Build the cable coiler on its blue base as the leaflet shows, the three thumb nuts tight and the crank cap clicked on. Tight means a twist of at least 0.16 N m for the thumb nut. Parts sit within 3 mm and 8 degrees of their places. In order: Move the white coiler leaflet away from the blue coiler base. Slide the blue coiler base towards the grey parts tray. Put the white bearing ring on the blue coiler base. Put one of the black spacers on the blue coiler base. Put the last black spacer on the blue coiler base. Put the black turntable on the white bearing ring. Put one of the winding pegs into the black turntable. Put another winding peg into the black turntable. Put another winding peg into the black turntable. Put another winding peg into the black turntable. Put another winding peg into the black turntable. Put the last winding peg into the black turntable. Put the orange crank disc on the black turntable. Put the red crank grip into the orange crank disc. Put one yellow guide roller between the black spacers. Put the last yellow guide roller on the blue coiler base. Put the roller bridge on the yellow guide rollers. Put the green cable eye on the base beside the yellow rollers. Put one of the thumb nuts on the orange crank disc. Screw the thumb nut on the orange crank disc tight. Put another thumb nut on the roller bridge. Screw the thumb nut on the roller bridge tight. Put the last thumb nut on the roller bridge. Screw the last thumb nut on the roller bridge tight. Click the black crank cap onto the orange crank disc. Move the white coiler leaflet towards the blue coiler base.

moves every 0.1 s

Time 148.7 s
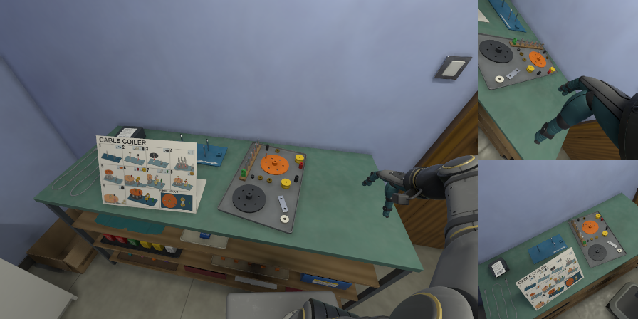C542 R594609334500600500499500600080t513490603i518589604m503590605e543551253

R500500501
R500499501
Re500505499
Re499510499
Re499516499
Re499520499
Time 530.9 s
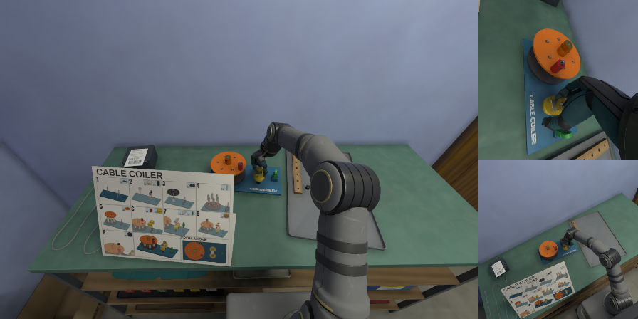C542 R525642392515596479443526578028t513512605i514568606m505537562e548567310

R512500512i498504499
R514500508
R515500504i500496500
R515500499i500495501
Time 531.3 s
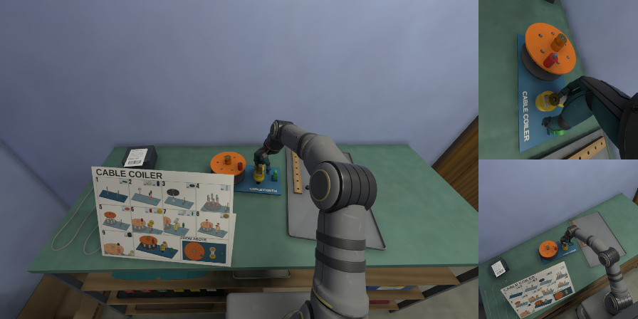C542 R528642395515597479444526578030t513511605i512572605m505537562e549569311

R514500495i500495501
R511500491i500495500
R508501487i501494500
R504500486i501496500
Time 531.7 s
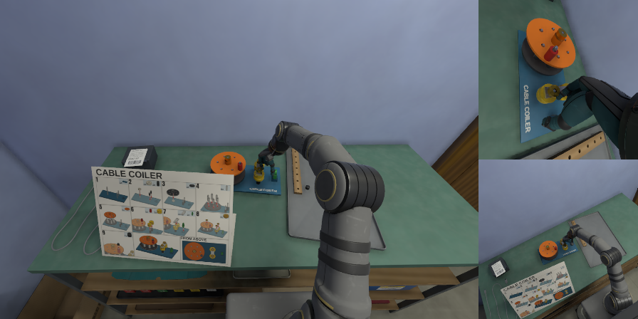C542 R532642393515597479444526578028t513511605i512568605m505537562e551568309

R499500485i501496500
R495500486i502496500
R489500488
R486501491
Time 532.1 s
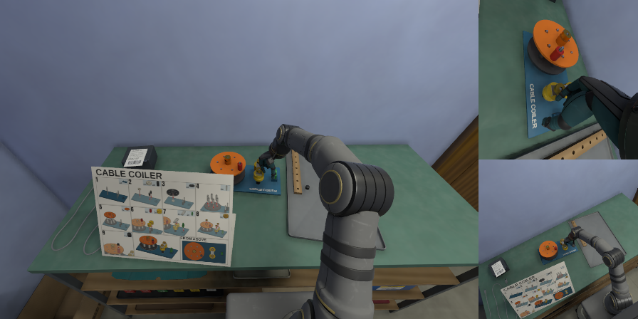C542 R532642389515597479444526579026t513511605i512563605m505537562e551565306

R483501496
R483500501i501504500
R485500506i501506500
R488500510i500508500
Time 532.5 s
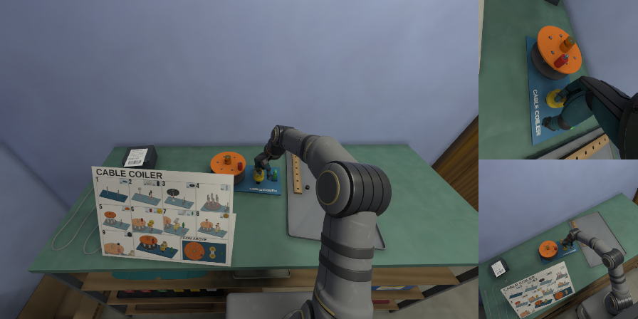C542 R528642388515597479444526578024t513511605i514560605m505537562e549564306

R492500513i499509501
R497500515i499509501
R502500516i498509500
R506500515
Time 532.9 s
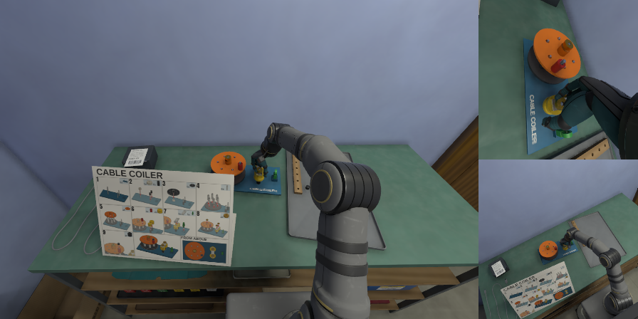C542 R525642392515596479443526578027t513512605i515567606m505537562e548567309

R507500512
Ri498501500
hold
Ri500496500
